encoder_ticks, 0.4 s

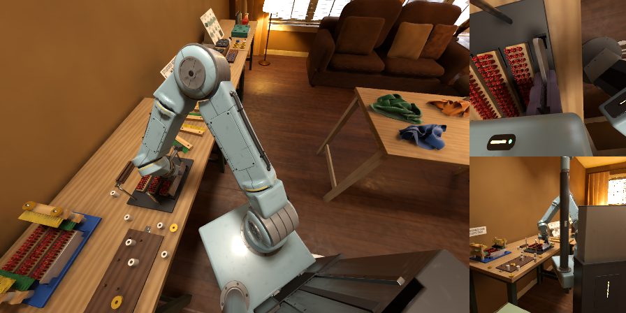R joints -4 40 46 125 -85 62 -59, 422 203 868, 23 -28 -93, -62 -78 8, 5. Torso joints 488. Camera 4 150 1466, 52 -28 -81, -47 -88 0
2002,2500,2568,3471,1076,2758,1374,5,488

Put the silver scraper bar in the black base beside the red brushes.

2014,2502,2563,3508,1019,2696,1473,1,488
